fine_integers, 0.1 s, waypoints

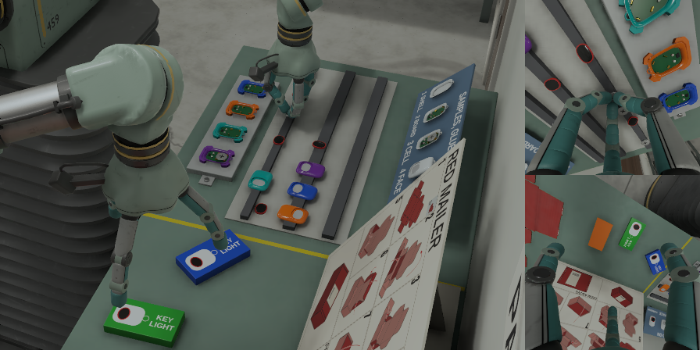R 464 -410 220, 0 0 -100, 0 100 0, 142, tips 0 -82 147, 71 41 147, -71 41 147. L 446 165 23, 0 0 -100, -100 -7 0, 5, tips 0 10 146, 9 -5 146, -10 -6 146. Camera 821 -1009 946, -26 70 -66, 93 36 2
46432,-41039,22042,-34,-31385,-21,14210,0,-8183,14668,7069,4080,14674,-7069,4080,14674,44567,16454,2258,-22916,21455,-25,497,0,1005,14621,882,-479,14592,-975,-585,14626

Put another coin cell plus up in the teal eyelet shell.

46403,-41068,22044,-36,-31387,5,14210,0,-8180,14669,7068,4080,14675,-7068,4079,14675,44569,16388,3161,-22934,21505,47,0,0,555,14410,313,-251,14303,-355,-263,14307
